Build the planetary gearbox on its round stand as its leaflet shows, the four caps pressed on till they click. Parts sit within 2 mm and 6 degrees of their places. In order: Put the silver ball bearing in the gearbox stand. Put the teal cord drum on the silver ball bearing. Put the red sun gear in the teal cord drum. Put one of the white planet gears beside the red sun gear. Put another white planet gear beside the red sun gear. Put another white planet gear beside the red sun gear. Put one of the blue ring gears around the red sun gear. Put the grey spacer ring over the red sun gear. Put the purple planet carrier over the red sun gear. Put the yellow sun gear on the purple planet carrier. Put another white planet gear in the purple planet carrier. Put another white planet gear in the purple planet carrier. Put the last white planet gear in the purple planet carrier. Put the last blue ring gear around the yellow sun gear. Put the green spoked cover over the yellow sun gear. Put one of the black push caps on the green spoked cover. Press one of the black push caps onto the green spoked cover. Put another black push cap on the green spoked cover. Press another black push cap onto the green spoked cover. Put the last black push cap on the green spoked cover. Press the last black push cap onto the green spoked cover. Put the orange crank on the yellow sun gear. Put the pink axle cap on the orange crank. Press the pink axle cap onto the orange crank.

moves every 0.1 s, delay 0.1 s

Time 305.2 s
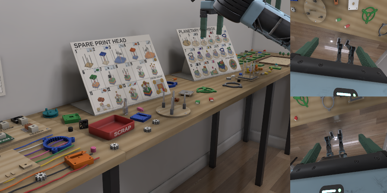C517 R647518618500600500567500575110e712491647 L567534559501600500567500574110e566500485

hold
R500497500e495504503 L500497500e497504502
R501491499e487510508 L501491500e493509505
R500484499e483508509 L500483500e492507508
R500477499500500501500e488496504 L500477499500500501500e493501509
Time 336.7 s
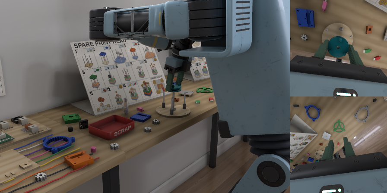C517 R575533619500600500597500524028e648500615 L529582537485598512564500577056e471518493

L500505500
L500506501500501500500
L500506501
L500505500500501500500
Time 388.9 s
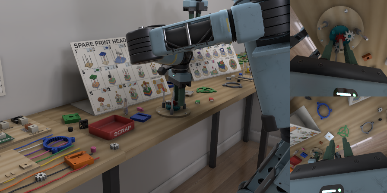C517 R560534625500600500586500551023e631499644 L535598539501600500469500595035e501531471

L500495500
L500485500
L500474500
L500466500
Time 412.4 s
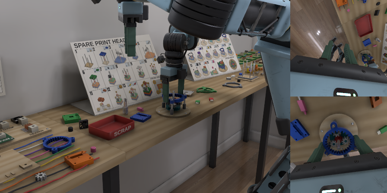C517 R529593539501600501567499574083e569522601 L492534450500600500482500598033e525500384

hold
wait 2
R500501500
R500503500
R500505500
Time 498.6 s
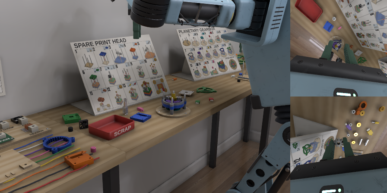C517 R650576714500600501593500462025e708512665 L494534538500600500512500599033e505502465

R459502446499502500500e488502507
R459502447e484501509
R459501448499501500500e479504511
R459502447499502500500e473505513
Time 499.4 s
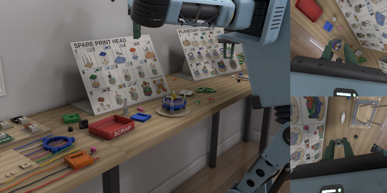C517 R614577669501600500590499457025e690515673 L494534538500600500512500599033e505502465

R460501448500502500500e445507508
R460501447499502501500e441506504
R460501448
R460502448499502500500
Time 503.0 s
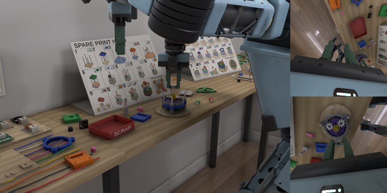C517 R528579532501600500598499478025e559525602 L485534457500600501482499598033e516502391

hold
hold
hold
hold
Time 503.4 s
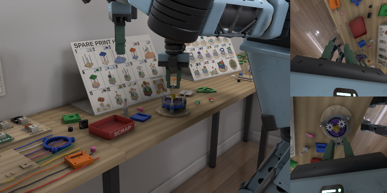C517 R528579533501600500597499478025e559525602 L484534458500600500482500598033e516502391

R499505500
R498508500
R499506500
hold
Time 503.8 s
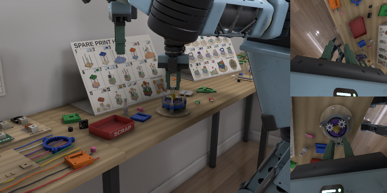C517 R528581533501600500597499478025e559526602 L484534458500600500482500598033e516502391

hold
R500508501500499500500
R501516502
R501519501500499500500
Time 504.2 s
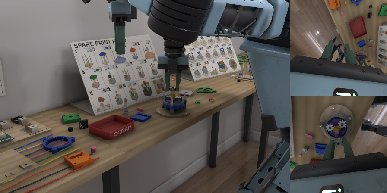C517 R527583533501600500598499478025e559527602 L484534458500600500482500598033e516502391

R500517500
R500510500
hold
hold
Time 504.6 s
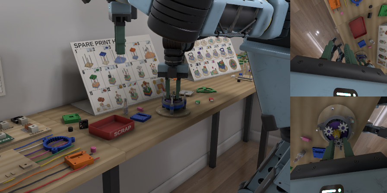C517 R528589533501600500598499479025e560531602 L484534458500600500482500598033e516502391

hold
R500502500
R500505500500501500500
R500506499
R500506499500501500500
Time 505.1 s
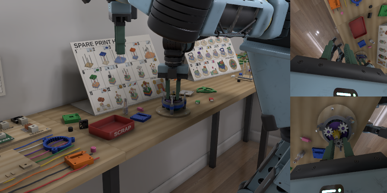C517 R528590533501600500598499479025e560531602 L484534458500600500482500598033e516502391

R500506500500501500500
R500505500500502500500
R500503500
R500501500
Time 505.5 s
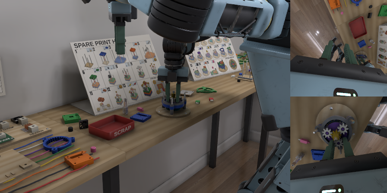C517 R528593533501600500597499477025e561533601 L484534458500600500482500598033e516502391

hold
hold
R500500500500500500510
R500500500500500500508
hold
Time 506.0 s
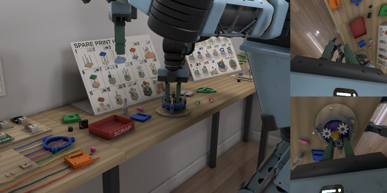C517 R528593533501600500597499476034e561533601 L484534458500600500482500598033e516502391

hold
R500492500
R500479500
R500470500
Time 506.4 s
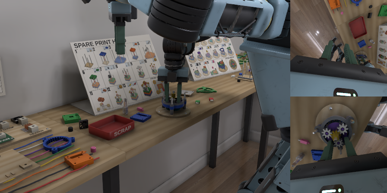C517 R528592533501600500597499476033e561532601 L484534458500600500482500598033e516502391

R500469500
R500476500
R500488500
hold
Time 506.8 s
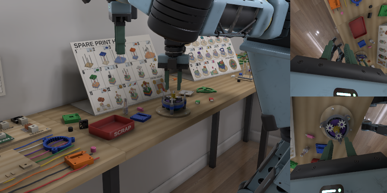C517 R528580533501600500597499476033e559526602 L484534458500600500482500598033e516502391

hold
hold
L491511501500498500506
L480523503500495500516
R500501500 L471535505500493500500
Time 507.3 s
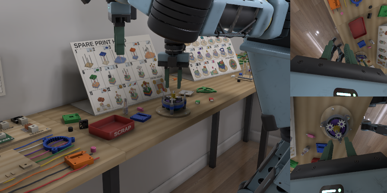C517 R528579533501600500597499476033e559526602 L483535458500600500481500598036e516503392

L465541506500492500510
L462544506500491500500
L462544506500490501510
L462544505500490501500
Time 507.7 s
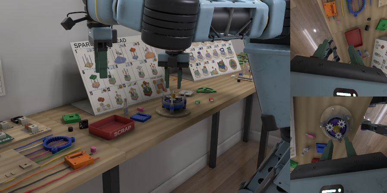C517 R528579533501600500597499476033e559526602 L469552460501600500470500595059e511508397

L461545505500491501510e486512522
L461545506500491501500e485512525
L462545506500491501509
L463545506500491500500
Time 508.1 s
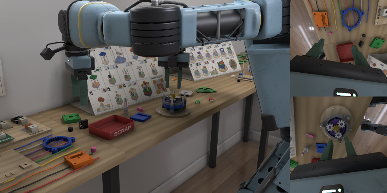C517 R528579533501600500597499476033e559526602 L453571463500600500457500590080e505513406

L463541506500491501506
L469536505500492501500
L476528504500494501500
L487515503
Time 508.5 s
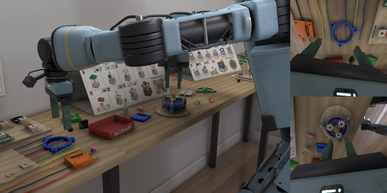C517 R528579533501600500597499476033e559526602 L438589465501600500445501584095e499521421

L495504501500499501500
L499500500
hold
hold
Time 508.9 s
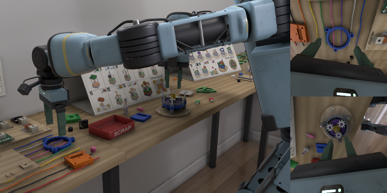C517 R528579533501600500597499476033e559526602 L434593465500600500443500582095e498523425

hold
L500507500
L501514500
L501518500
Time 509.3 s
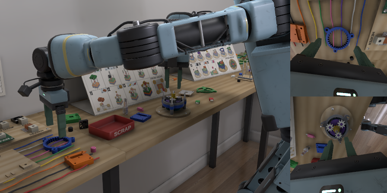C517 R528579533501600500597499476033e559526602 L435595466500600500443500582095e498523425

L500515499
L500509500
L500503500
hold
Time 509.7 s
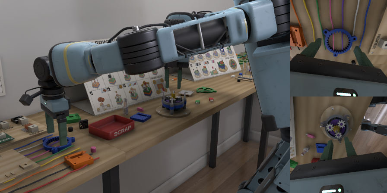C517 R528579533501600500597499476033e559526602 L435600465500600500443500582095e499526426

hold
L500501500
L500503500
L500505500
L500506500
L500506500
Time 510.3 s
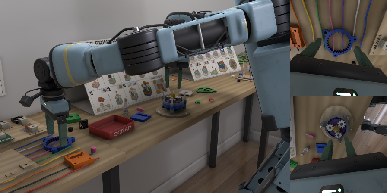C517 R528579533501600500597499476033e559526602 L435602465500600500443500582095e499527427

L500506500
L500506500
L500506500
L500506500
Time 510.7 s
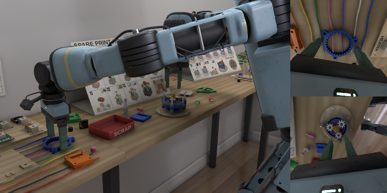C517 R528579533501600500597499476033e559526602 L435604465500600500443500582095e499528428

L500506500
L500505500
hold
L500500500
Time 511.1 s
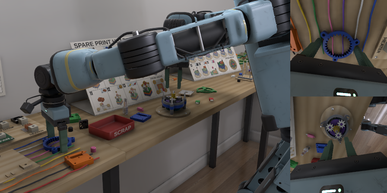C517 R528579533501600500597499476033e559526602 L435606465500600500443500582095e499529429

hold
hold
hold
hold
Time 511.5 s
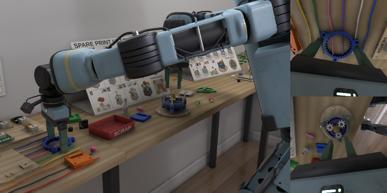C517 R528579533501600500597499476033e559526602 L435606465500600500443500582095e499529428

hold
L500501501500501500460
L500501501500501500460
L500501500500501500460
L499501501500500500460
L500501500500500500490
